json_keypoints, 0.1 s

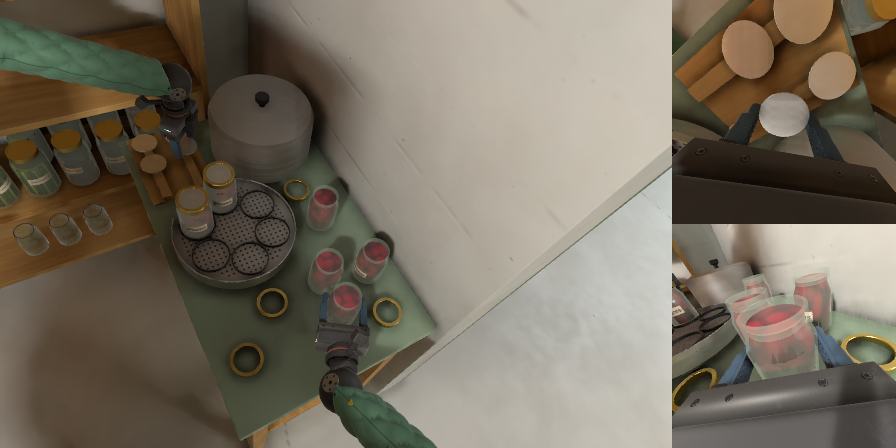R 783 -87 883, 82 55 -18, 56 -83 0, 77. L 851 514 885, 1 0 -100, 93 38 1, 65. Base. Camera 374 -191 1811, 51 22 -83, 61 -78 16
{"right": {"points": [684.8, -153.1, 904.6, 755.6, -47.0, 883.3, 809.7, -127.0, 883.4]}, "left": {"points": [849.8, 513.6, 1004.9, 889.7, 529.6, 885.1, 811.3, 497.7, 884.6]}, "base": [0.0, 0.0, 0.000]}

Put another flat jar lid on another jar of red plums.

{"right": {"points": [681.7, -153.4, 909.6, 755.4, -51.4, 888.8, 803.9, -123.1, 889.0]}, "left": {"points": [848.3, 505.0, 1059.8, 881.6, 523.2, 940.0, 816.2, 486.8, 939.6]}, "base": [-0.1, 0.0, 0.001]}
